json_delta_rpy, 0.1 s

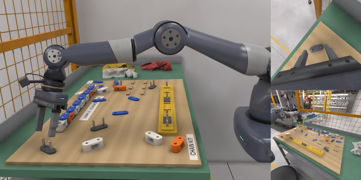R 777 183 80, 19 28 -94, 83 -55 1, 60. Base. Camera 403 907 422, 12 -95 -29, -99 -11 -5

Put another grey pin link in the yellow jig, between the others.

{"arm": {"position": {"x": -0.1, "y": 0.7, "z": -3.0}}}
